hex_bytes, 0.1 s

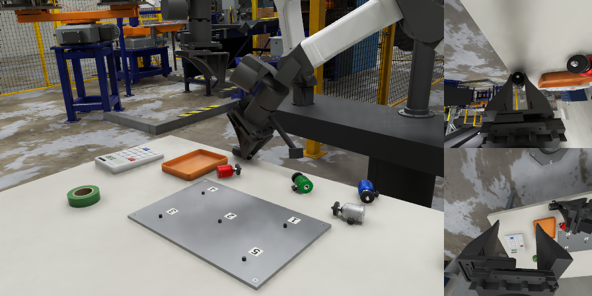R -25 174 1028, -6 100 -3, 46 0 -89, 75. L 49 338 872, -43 77 47, -74 1 -68, 24. Camera 354, -2 34 94, 100 5 0

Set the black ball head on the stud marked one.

8008008008008008000008038027FB7FB80E810D18
